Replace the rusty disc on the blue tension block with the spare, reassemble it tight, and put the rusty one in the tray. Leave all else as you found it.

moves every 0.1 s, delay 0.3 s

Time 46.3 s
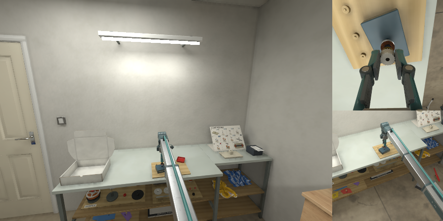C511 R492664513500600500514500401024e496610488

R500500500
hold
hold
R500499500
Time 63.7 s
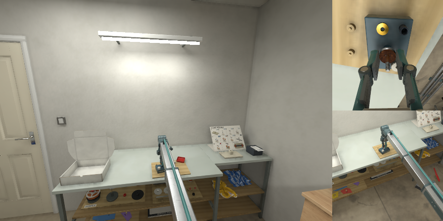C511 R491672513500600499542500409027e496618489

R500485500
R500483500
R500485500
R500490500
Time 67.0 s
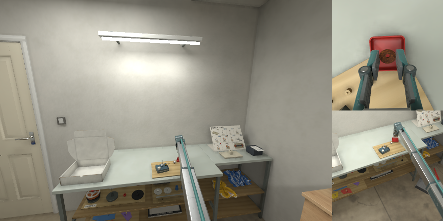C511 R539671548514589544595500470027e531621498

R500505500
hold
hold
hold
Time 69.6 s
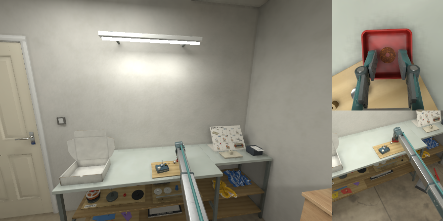C511 R538685548514588545596500470035e531635497

R499482500500500500507
R495480497498501501500
R489480493496501502500
R480483487493502502500
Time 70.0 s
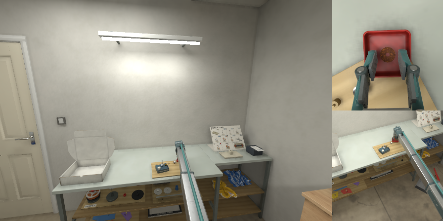C511 R538682547514588545596500470035e531633497

R473488483491503503500
R469496480490504503500
R469503480490504504500
R473510482491503503500
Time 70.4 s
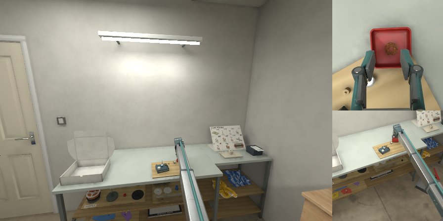C511 R535675545513590541595500469042e528625497

R480515487493502503500
R488520492495502502500
R494521497
R498519499
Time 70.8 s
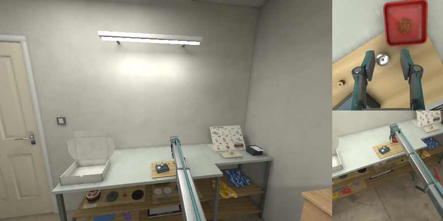C511 R525675539511595530594500465042e520623497

R500514500
R500508500
R500504500
hold
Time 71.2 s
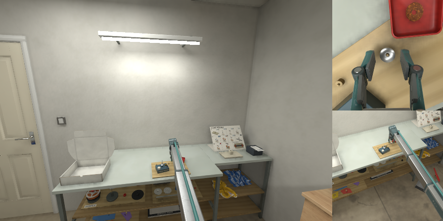C511 R521682537510596526593500464042e518629497

hold
hold
R500500500500500500480
hold
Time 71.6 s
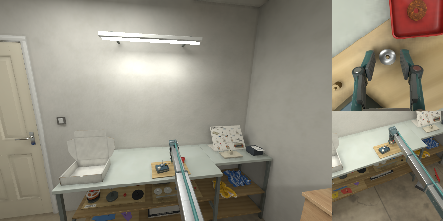C511 R521684537510596526593500464042e518631497

hold
hold
hold
hold
R500500500500500500493
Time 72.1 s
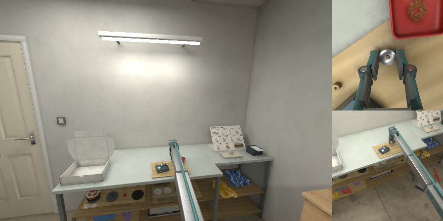C511 R521684537510596526593500464027e518631497

R500499500500500500504
R500497500
R500491500
R500485500
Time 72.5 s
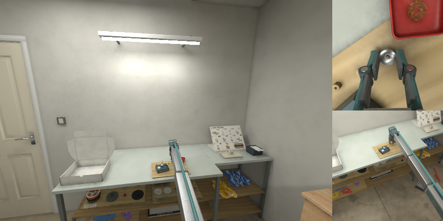C511 R521684537510596526593500464027e518631497

R497478497500503500500
R493474494500508500500
R485471489500514500500
R479471484500518500500
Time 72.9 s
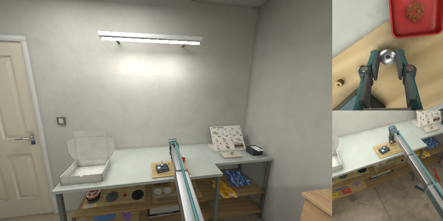C511 R521681537510596526593500463027e518628497

R473471479500520499500
R469473475500520499500
R465476473500520500500
R464478471500521500500
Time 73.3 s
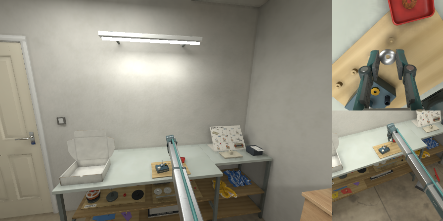C511 R516671533514596524586501449027e512620495

R464480471500521500500
R466484472500521500500
R469488475500521500500
R473492479499520500500
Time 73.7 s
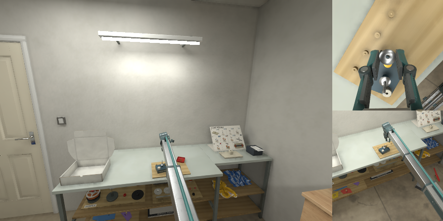C511 R504662523519596520571500429027e499612488

R479497484499517500500
R485502489500514500500
R492507494500509500500
R496509497
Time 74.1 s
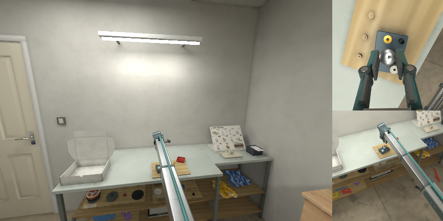C511 R494658515524596514551500414027e487608482

R499508500
R500505500
R500503500
R500502500
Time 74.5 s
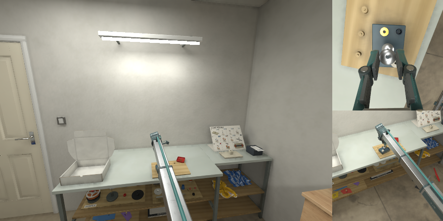C511 R491661512525596512542500409027e482609482

hold
hold
hold
R500502500
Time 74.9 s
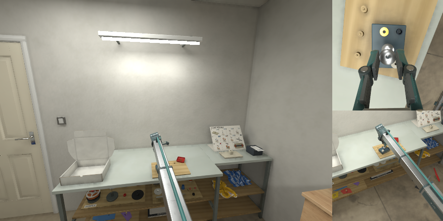C511 R491662512525596512542500409027e482610482

R500504500
R500506500
R500508500
R500512500
R500516500
R500518500
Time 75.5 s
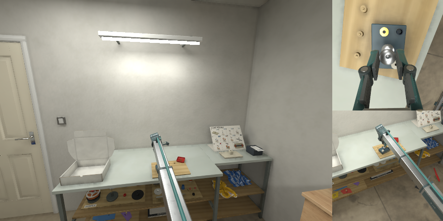C511 R491663512525596512542500409027e482611482

R500518500
R500514500
R500510500
R500506500
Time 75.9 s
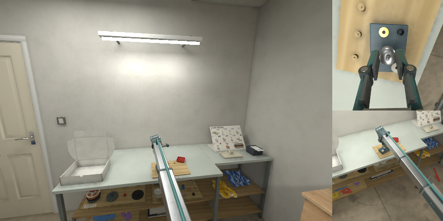C511 R491668512525596512542500409027e482616482

R500504500500500500510
R500502500500500500509
hold
hold
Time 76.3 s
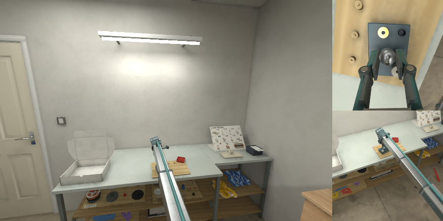C511 R491672512525596512542500409027e482619481

hold
hold
hold
hold
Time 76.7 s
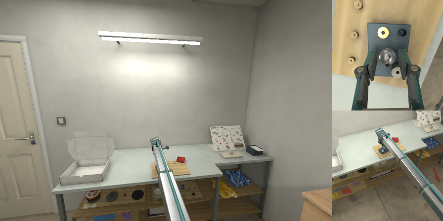C511 R491672512525596512542500409036e482620482

R500496500
R500491500
R500483500
R500478500
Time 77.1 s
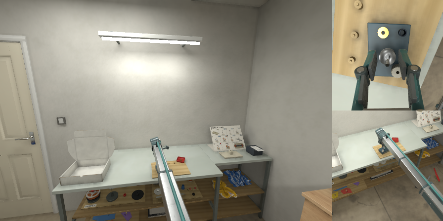C511 R491672512525596512542500409036e482620481

R500475500
R501476500500500501489
R506481499498500505500
R513487498496500509500
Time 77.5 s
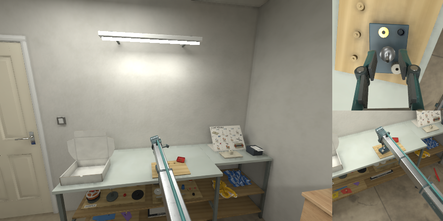C511 R491668512525596512542500409036e482616482

R522496497494500513500
R527504496493500514500
R527514496493500514500
R522523497494500513500
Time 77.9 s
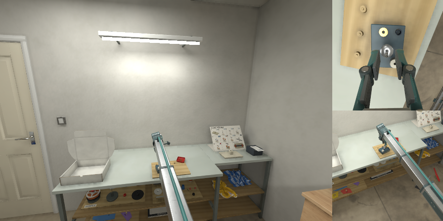C510 R492659513521597510542500409025e486607483

R513528498496500509500
R507530499498500505500
R501527499
R500522500
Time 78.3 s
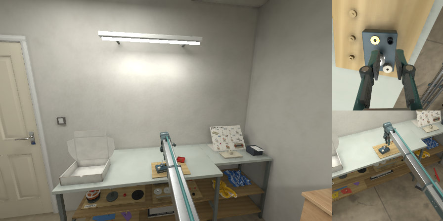C511 R501664511504600502542500409025e502611485

R500515500
R500511500
R500506500
R500503500
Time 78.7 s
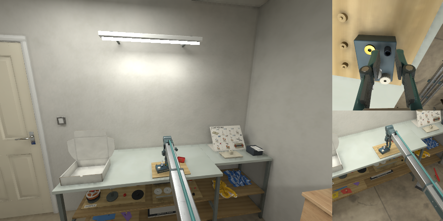C511 R503673511500600500542500409025e506619486

hold
hold
hold
R500500500500500500484
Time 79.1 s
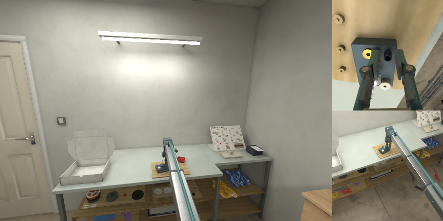C511 R503676511500600500542500409025e506622486

hold
hold
hold
hold
hold
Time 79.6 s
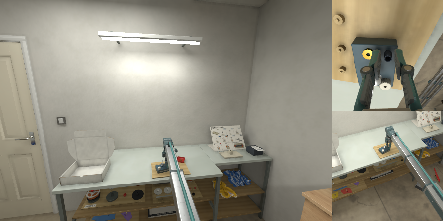C511 R503676511500600500542500409018e506622486

R500499500500500500495
R500497500
R500492500
R500486500
R500479500
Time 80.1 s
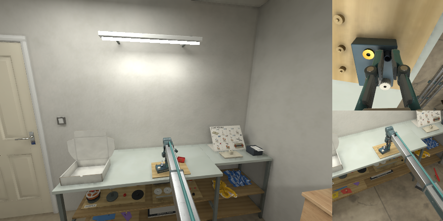C511 R503676511500600500542500409013e506622486

R500472500
R498468500
R495468501
R490473502
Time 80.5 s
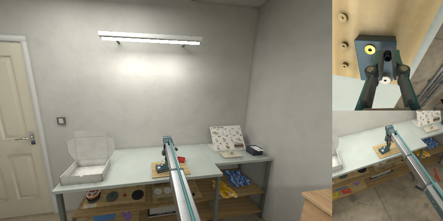C511 R503671511500600500542500409013e506618486

R484481503
R479488504
R477495504
R480500504
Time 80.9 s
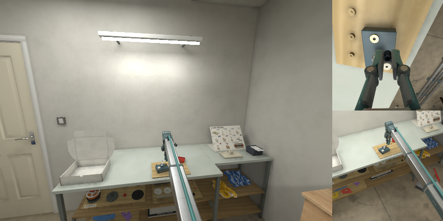C511 R501661511500600500542500409013e505608486

R484503503
R489503502
hold
hold
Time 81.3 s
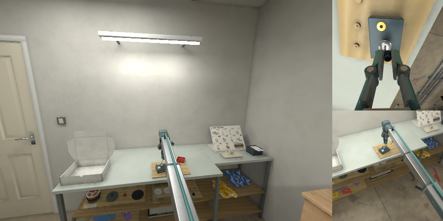C511 R494659512500600500542500409013e498606488

hold
R500501500
R500503500
R500506500
R500508500
R500512500
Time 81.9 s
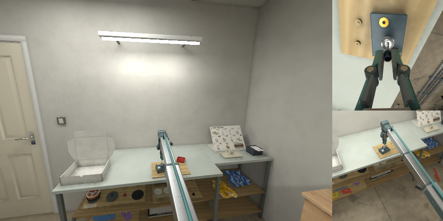C511 R491660513500600500542500409013e496606488

R500515500
R500517500
R500517500
R500514500
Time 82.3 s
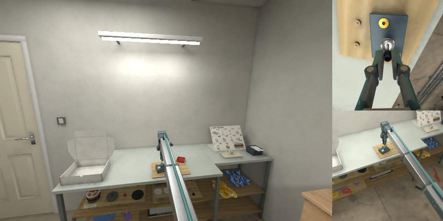C511 R491662513500600500542500409013e496609488

R500510500
R500506500
R500503500500500500510
R500501500500500500509
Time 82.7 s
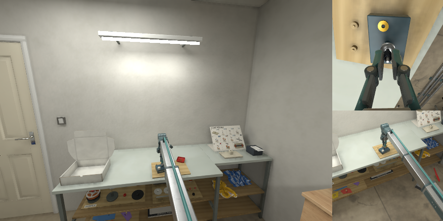C511 R491668513500600500542500409013e496614488

hold
R500500500
hold
hold
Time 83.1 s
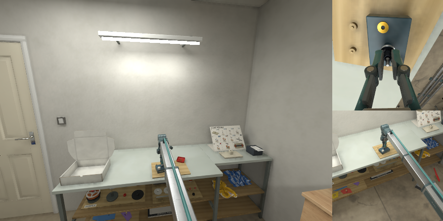C511 R491669513500600500542500409013e496615488

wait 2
R500497500
R500494500
R500489500
R500486500
R500483500
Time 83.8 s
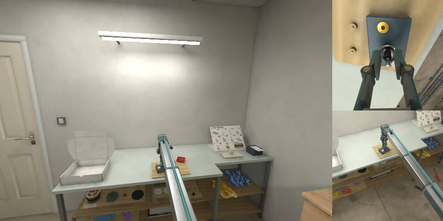C511 R491669513500600500542500409022e496615488

R501483500500500500509
R504486503
R509491506
R515499510
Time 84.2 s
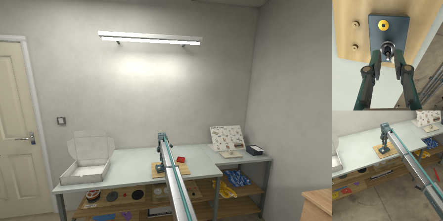C511 R491665513500600500542500409022e496611488

R518507513
R518517513
R515525511
R509530506
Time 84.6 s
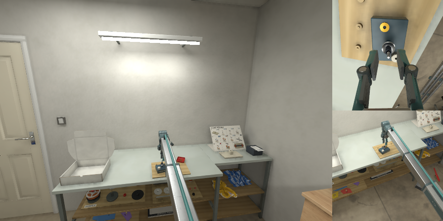C511 R494661514500600500542500409031e498608490

R504531502
R501526500
R500521500
R500516500
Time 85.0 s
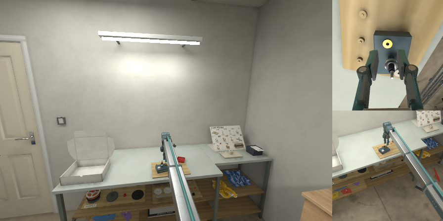C511 R499669518500600500542500409031e503615493

R500511500
R500506500
hold
hold
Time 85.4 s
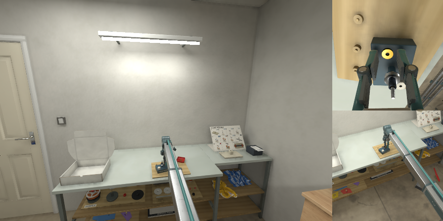C511 R500677518500600500542500409031e503622493

hold
R500500500499500500483
hold
hold
hold
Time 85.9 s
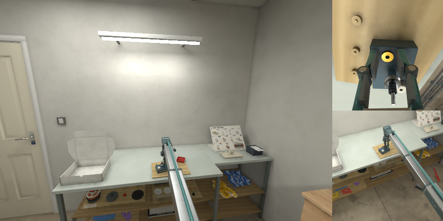C511 R500678518500600500542500409031e503623493

hold
hold
R499500500500500500492
R499498500
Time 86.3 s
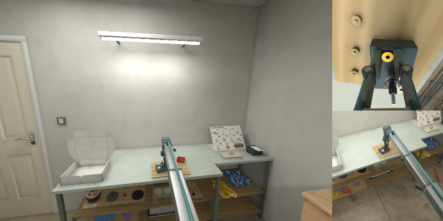C511 R500678518500600500542500409019e503623494

R500495500
R500489500
R500483500
R500475500500500500504
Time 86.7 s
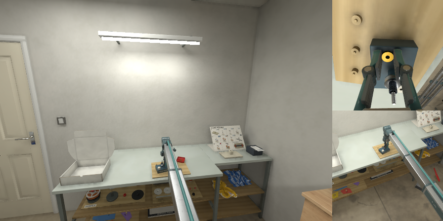C511 R499678518500600500542500409019e503623494

R500469500
R498468498
R495470496
R490476493
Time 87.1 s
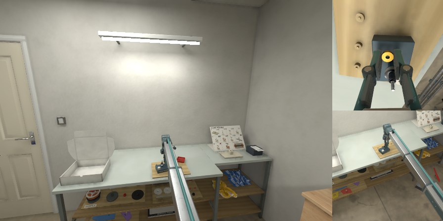C511 R500672518500600500542500409019e503618494

R487484491
R485493490
R485498490
R488501491
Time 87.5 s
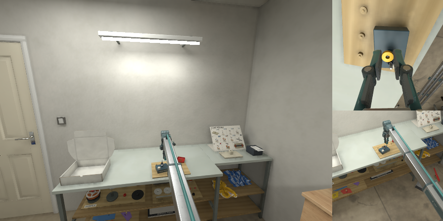C511 R497662517500600500542500409019e502609493

R490502493
hold
hold
hold
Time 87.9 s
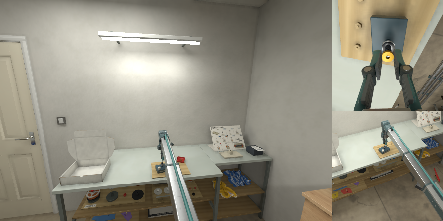C511 R493661513500600500542500409019e497608490

hold
R500502500
R500504500
R500507500
R500508500
R500510500
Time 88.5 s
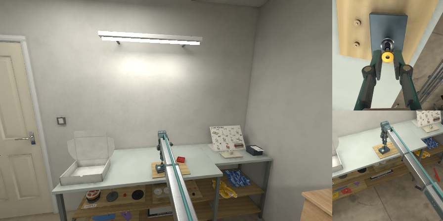C511 R492661513500600500542500409019e496608489

R500511500
R500510500
R500507500
R500504500
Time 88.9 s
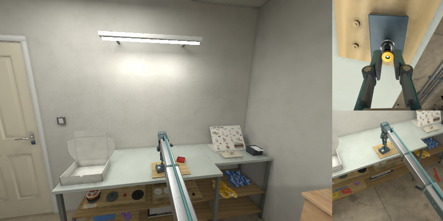C511 R492664513500600499542500409019e496610489

R500502500500500500510
R500501500500500500509
hold
hold
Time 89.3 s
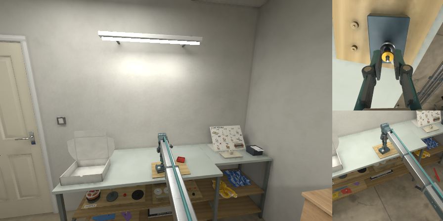C511 R492667513500600500542500409019e496613489

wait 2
R500497500
R500493500
R500487500
R499484499500500500506
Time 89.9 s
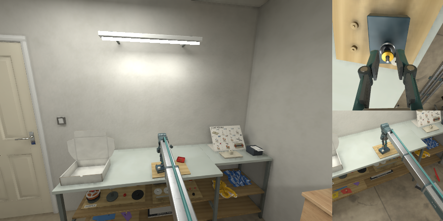C511 R492667513500600500542500409028e496613489

R496485496
R492490491
R488498486
R485506482
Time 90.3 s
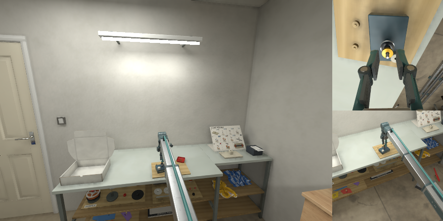C511 R492663513500600500542500409028e496610489

R486516482
R488524485
R492529491
R496531496
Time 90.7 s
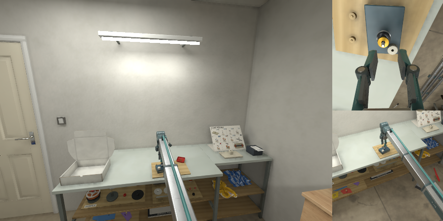C511 R488662509500600500542500409034e493608485

R499527499
R500521500
R500515500
R500511500
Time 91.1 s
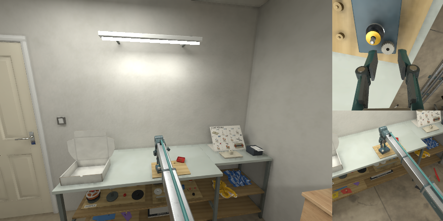C511 R485671505500600500542500409034e490617481

R500507500
hold
hold
hold
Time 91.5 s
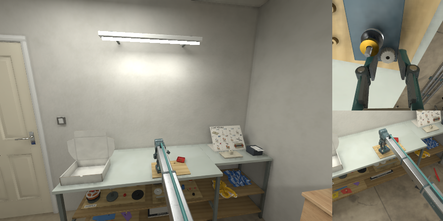C511 R485677505500600499542500409034e490622481

R500500500500500500466
hold
hold
hold
